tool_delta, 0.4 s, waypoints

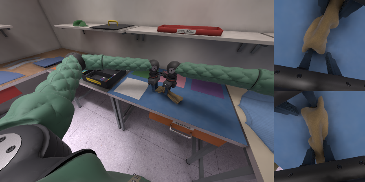R 233 478 529, 0 100 0, 71 0 70, 21. L 152 494 591, 18 98 -7, -59 5 -81, 37. Base. Camera 1269, 0 66 75, 100 0 0

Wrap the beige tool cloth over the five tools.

R500500500500500500491 L500499501 B500500500
